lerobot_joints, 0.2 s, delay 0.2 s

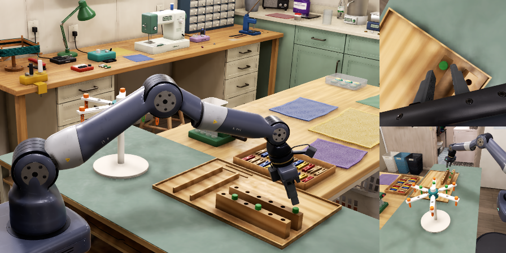R joints 35 67 37 -1 56 6, 645 -416 107, 26 -21 -94, -65 -76 -1, 30. Torso joints 581. Base. Camera -689 -1161 869, 71 61 -35, 66 -75 4
{"j1.pos": 35.1, "j2.pos": 66.6, "j3.pos": 37.4, "j4.pos": -1.5, "j5.pos": 56.1, "j6.pos": 6.0, "grip.pos": 27, "t1.pos": 581.3, "forward.pos": 0.0, "left.pos": 0.0, "turn_left.pos": 0.0}

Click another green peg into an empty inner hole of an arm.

{"j1.pos": 35.2, "j2.pos": 68.9, "j3.pos": 36.1, "j4.pos": -1.4, "j5.pos": 55.3, "j6.pos": 5.9, "grip.pos": 27, "t1.pos": 581.3, "forward.pos": 0.0, "left.pos": -0.1, "turn_left.pos": 0.0}
